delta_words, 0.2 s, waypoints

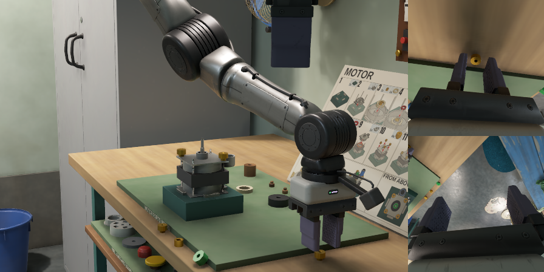R 93 58 708, 0 100 0, -10 0 -99, 94. L 190 382 988, 0 100 0, -91 0 -42, 29. Base. Camera 418, 0 21 98, 100 0 0

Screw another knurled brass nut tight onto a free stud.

R right 0 L down 14 tipaway 0
